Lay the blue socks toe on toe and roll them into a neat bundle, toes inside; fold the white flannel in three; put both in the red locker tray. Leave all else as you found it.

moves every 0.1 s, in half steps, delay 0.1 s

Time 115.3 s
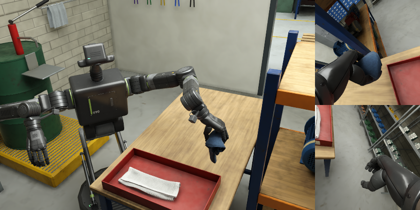C530 R365702482500600500536500407040t515520624i521574626m504574625r487574622l472577610e285673534 L547694484500600500404500530029t515475624i521430626m504431625r488435622l472434609e525654570

L467500428498526499500
L470508431500522500500
L472514435500520500500
L476526450498516499500
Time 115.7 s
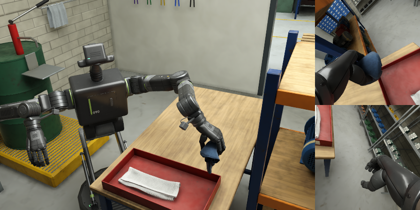C530 R365702482500600500536500407040t515520624i521574626m504574625r487574622l472577610e285673534 L540696469500600501411499545029t515475624i521430626m504431625r488435622l472434609e516656559

L483538467497510501500
L491548482
L496550489
L498546495
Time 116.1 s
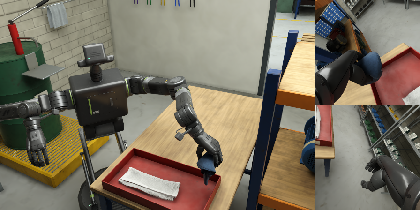C530 R365702482500600500536500407040t515520624i521574626m504574625r487574622l472577610e285673534 L537705463500600500413500549029t515475624i521430626m504431625r488435622l472434609e514662555

L496542500e502514496
L493538505
L488536510
L484534514
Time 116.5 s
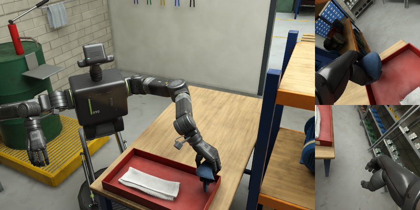C530 R365702482500600500536500407040t515520624i521574626m504574625r487574622l472577610e285673534 L536714463500600500413500549029t515475624i521430626m504431625r488435622l472434609e516664556

L476530517
L473528518
L471528517
L473530518
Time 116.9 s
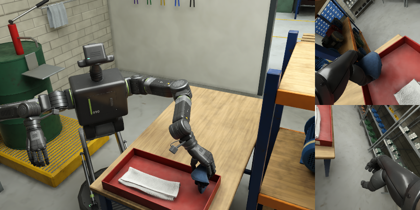C530 R365702482500600500536500407040t515520624i521574626m504574625r487574622l472577610e285673534 L530720466500600500413500549029t515475624i521430626m504431625r488435622l472434609e519666558

L476532517
L479534516e505508503
L480534513e502506501
L486534511
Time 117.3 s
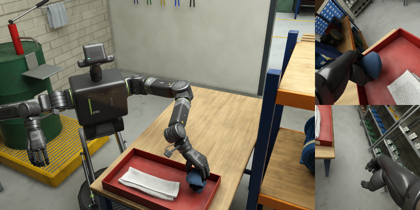C530 R365702482500600500536500407040t515520624i521574626m504574625r487574622l472577610e285673534 L526728469500600500413500549029t515475624i521430626m504431625r488435622l472434609e520668559

L492532507
L498532504
L504528502
L504516502
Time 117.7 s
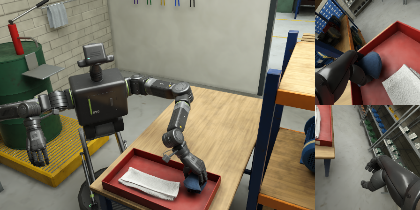C530 R365702482500600500536500407040t515520624i521574626m504574625r487574622l472577610e285673534 L525735469500600500413500549029t515475624i521430626m504431625r488435622l472434609e520671559

hold
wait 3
L502500501
L504500502
hold
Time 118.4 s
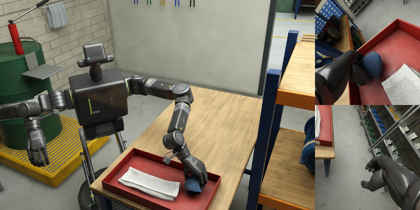C530 R365702482500600500536500407040t515520624i521574626m504574625r487574622l472577610e285673534 L525736469500600500413500549029t515475624i521430626m504431625r488435622l472434609e520672559

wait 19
Lt500501500i500499499m500499500r500499500l500498500
Lt500504501i500496500m500496501r500494500l500493500
Lt500506501i500494500m500493501r500490500l500489500
Lt500506500i500495500m500494500r500490500l501490500
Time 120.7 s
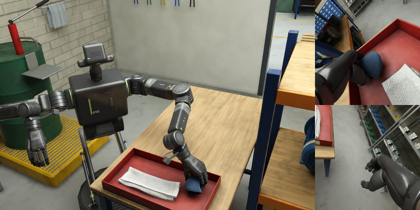C530 R365702482500600500536500407040t515520624i521574626m504574625r487574622l472577610e285673534 L525736469500600500413500549034t515477624i521428625m504429626r488432622l472429609e520672559

hold
hold
hold
Lt500501500i500499500m500499500
